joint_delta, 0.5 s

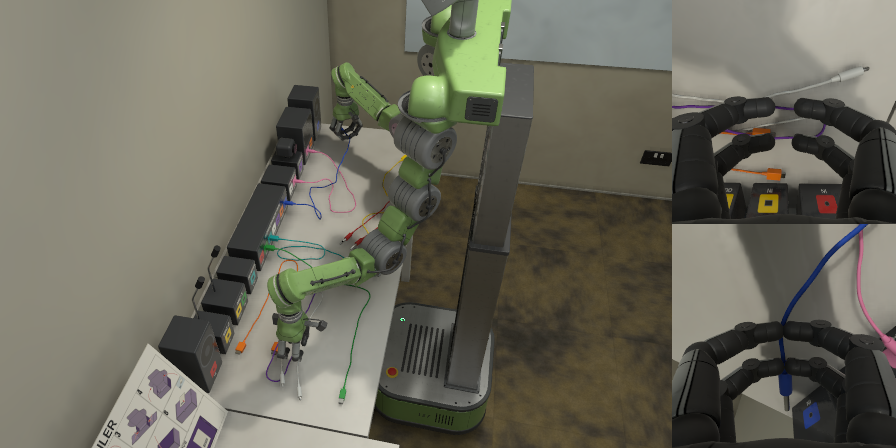R joints 33 0 33 76 126 142 51, 430 -423 927, -1 2 -100, 76 65 1, 0, tips 19 -7 131, 18 7 131, -18 8 130, -18 -8 130. L joints 51 8 16 87 123 144 -18, 349 526 924, 0 0 -100, 0 100 0, 14, tips 19 15 130, 18 -15 130, -18 -16 130, -18 15 130. Torso joints 820. Base. Camera -19 1357 2249, 20 -69 -70, -97 -24 -4

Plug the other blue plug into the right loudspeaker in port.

R554707410266605307102500t500517486i500474478m500476481r500524481 L500500500500500500500499t500500500i500499500m500500500r500501500 B500500500
